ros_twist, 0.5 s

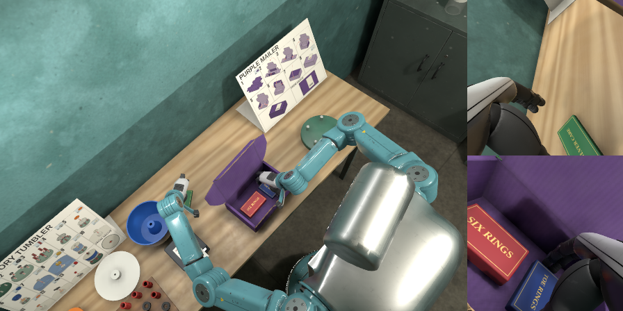R 466 -41 822, 0 0 -100, 100 7 0, 81, tips 15 -2 124, 21 94 126, 4 95 125. L 674 222 878, 17 11 -98, -64 77 -3, 96, tips 15 12 123, 21 -106 124, 4 -106 125. Base. Camera 122 293 2067, 39 -24 -89, -69 -71 -11

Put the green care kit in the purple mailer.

right_twist: {linear: {x: 0.000, y: 0.000, z: 0.042}, angular: {x: 0.00, y: 0.00, z: 0.00}}
right_gripper: {position: 0.084}
right_thumb: {thumb_x: 0.000, thumb_y: 0.000, thumb_z: 0.000}
right_index: {index_x: 0.000, index_y: 0.000, index_z: 0.000}
right_middle: {middle_x: 0.000, middle_y: 0.000, middle_z: 0.000}
left_twist: {linear: {x: 0.005, y: 0.001, z: -0.024}, angular: {x: 0.00, y: 0.00, z: 0.00}}
left_gripper: {position: 0.096}
left_thumb: {thumb_x: 0.002, thumb_y: 0.000, thumb_z: 0.000}
left_index: {index_x: 0.000, index_y: 0.002, index_z: 0.000}
left_middle: {middle_x: 0.000, middle_y: 0.000, middle_z: 0.000}
cmd_vel: {linear: {x: 0.000, y: 0.000}, angular: {z: 0.000}}
